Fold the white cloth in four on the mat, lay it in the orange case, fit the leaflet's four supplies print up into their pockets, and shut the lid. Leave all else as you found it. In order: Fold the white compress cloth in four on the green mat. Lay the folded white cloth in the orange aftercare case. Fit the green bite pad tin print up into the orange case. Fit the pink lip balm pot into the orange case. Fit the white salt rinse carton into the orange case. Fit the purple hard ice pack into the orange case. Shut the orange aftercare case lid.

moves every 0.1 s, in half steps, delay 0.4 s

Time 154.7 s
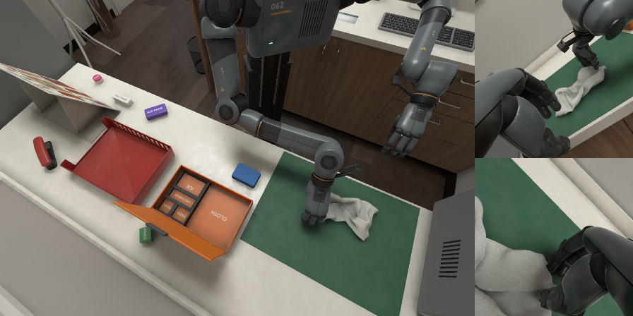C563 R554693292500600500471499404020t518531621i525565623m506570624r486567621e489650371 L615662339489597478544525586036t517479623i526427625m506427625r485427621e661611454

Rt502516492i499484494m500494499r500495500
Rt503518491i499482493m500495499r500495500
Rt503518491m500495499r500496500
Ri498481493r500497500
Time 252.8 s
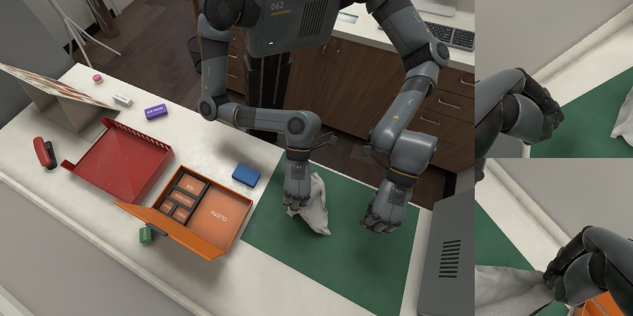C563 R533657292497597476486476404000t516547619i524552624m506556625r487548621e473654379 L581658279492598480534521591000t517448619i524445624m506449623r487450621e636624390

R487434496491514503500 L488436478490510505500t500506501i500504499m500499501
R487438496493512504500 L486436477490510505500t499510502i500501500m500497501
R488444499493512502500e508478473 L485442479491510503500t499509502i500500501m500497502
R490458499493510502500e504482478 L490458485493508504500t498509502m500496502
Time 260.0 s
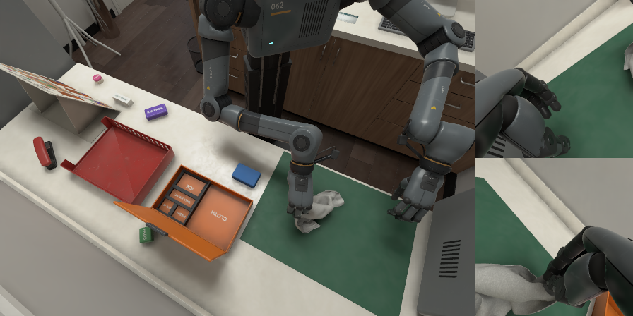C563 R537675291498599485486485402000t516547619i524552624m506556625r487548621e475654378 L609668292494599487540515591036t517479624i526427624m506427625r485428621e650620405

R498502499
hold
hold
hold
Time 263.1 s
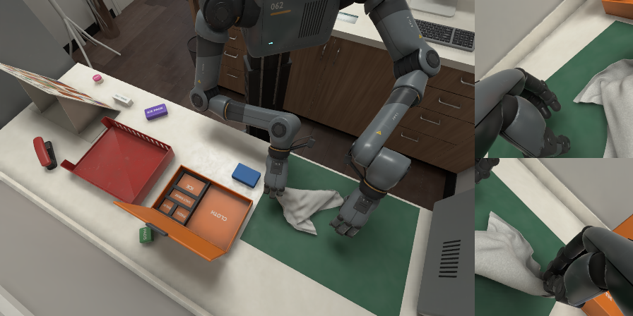C563 R523682308498599490475489404000t516547619i524552624m506556625r487548621e464659394 L571678286500600499553501585036t517479624i526427624m506427625r485428621e628625384

L450522477500512500500
L447526474500514500500
L447526474500514500500
L451528475498512499500
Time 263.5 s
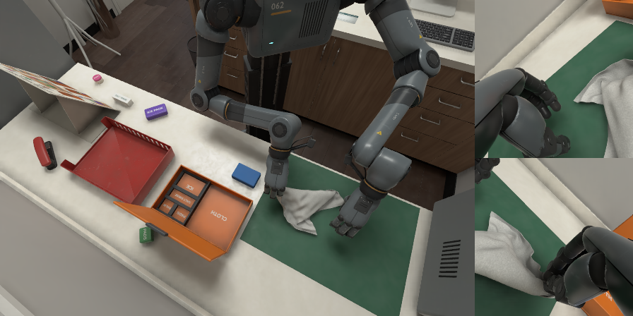C563 R523682309497599490475489404000t516547619i524552624m506556625r487548621e464659394 L571678285500600499554501584036t517480624i526427624m506427625r485427621e627625383

L463530483498508499500
L478532489498506499500
L493532496
L499528498
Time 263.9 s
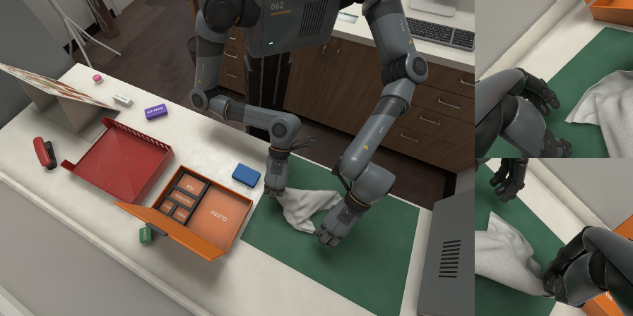C563 R523682308497599490475489404000t516547619i524552624m506556625r487548621e464659394 L560684280499600500562500579047t517485624i526422624m506422625r485422621e615624377

L500528500
L500524500
L499514502
hold
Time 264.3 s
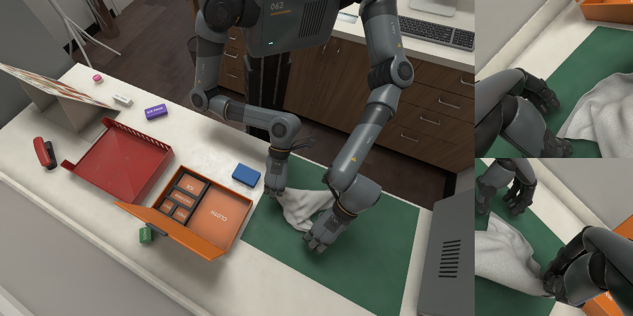C563 R523682308497599490475489404000t516547619i524552624m506556625r487548621e464659394 L554692277500600500565500576047t517485624i526422624m506421625r485422621e604625374

hold
Lt501499500
hold
L502506501t501497500r500502500
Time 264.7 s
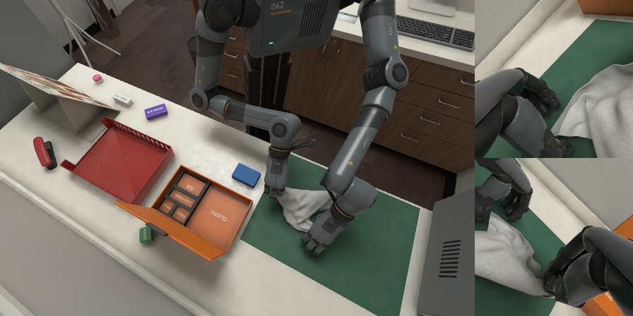C563 R523682309497599490475489404000t516547619i524552624m506556625r487548621e464659394 L554695277500600499565501576047t516485624i526422624m506421625r485422621e603625374

Lt501492499i500503500m500502500
Lt501485498i500506499m500504499r500502500
Lt502478496i499510499m500506499
Lt502475494i499511498m500506498r500503500
Lt502479495i499511499m500507499r501507500
R500500500 Lt499513503i500496501m500500501r500503500
Li501492502
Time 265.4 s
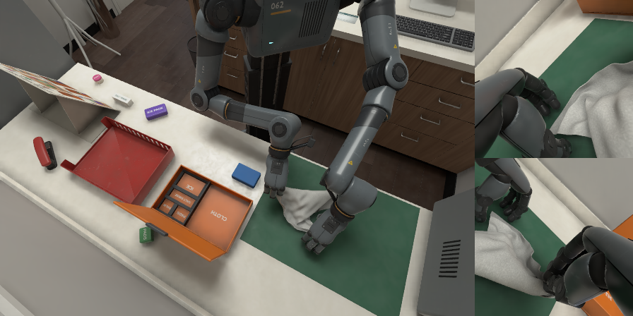C563 R523682309497599490475489404000t516547619i524552624m506556625r487548621e464659394 L554695277500600500565500576038t517480623i526426624m506424624r485423621e603625374

Lt498517504i501492502m500499501r500501500
L502504501t499509502
Lt499502501i500504500m500504500r500504500
Lt500495499i500505499m500501500
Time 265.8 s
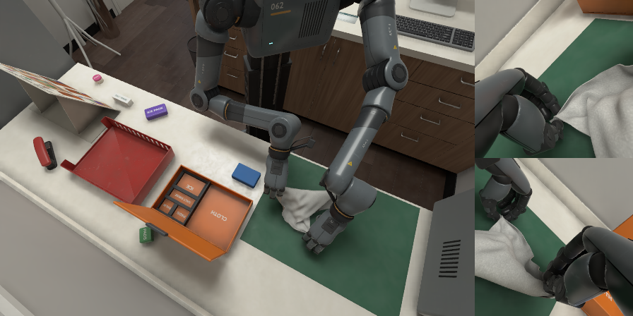C563 R523682308497599490475489404000t516547619i524552624m506556625r487548621e464659394 L554695277500600499565501576012t518460619i525435623m506430623r485428621e603625374

Lt501485496i499510498m500504499
Lt502479494i499511497m500505498
Lt501483495i499508498m500504499r500503500
Lt500495499i500504499r500504500
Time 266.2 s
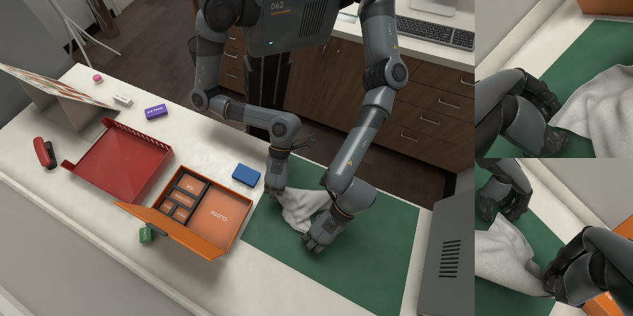C563 R523682309497599490475489404000t516547619i524552624m506556625r487548621e464659394 L554695277500600499565501576029t517474623i526428625m506429624r485430621e603625374

Lt499506503i500498501m500500501r500505500
Lt499504503i500499501m500500501r500504500
Lt500500501i500501501m500501501
Lt501489496i499507498m500505499r500503500
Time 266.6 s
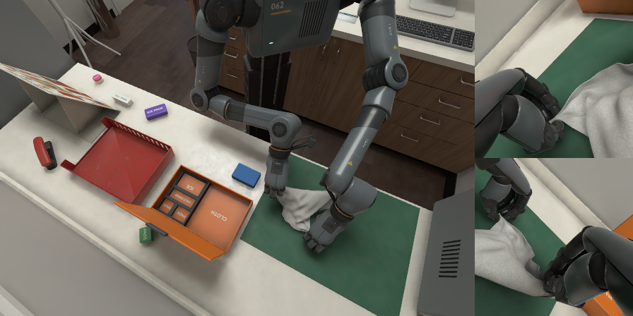C563 R523682309497599490475489404000t516547619i524552624m506556625r487548621e464659394 L554695277500600499565501576004t518457618i525439622m506434623r486432621e603625374

Lt502484493i499510497m500507498
Lt502482492i499512496m500508498r500503500
Lt503480491i499513496m500507498
Lt503478489i499515495m500507498r500502500
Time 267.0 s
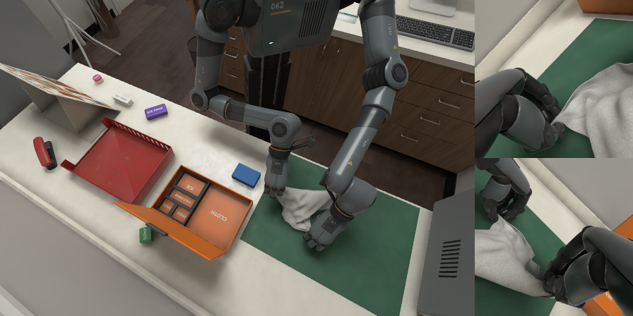C563 R523682309497599490475489404000t516547619i524552624m506556625r487548621e464659394 L554695277500600499565501576007t518460621i525439623m506434624r486437621e603625374

Lt503476487i499517493m500508497r500502500
Lr500502500
Lt504476487i499518493m500508497r500502500
hold
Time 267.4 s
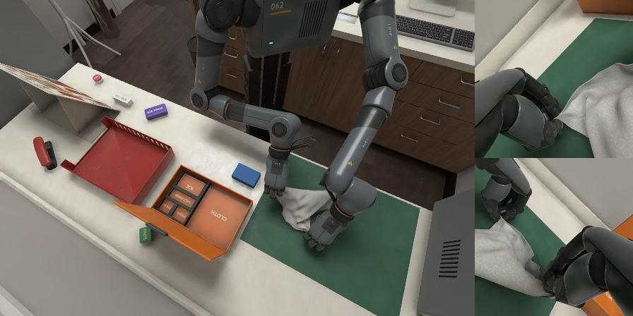C563 R523682309497599490475489404000t516547619i524552624m506556625r487548621e464659394 L554695277500600499565501576000t518456620i525440623m506440623r486440621e603625374

Lt504475487r500501500
Li498519492r500501500
Lm500508497r500501500
Lr500501500
Lt504475486i498520492r500501500
L500502500t504474486
L500488500
L502470501498500501500r500501500e529490500
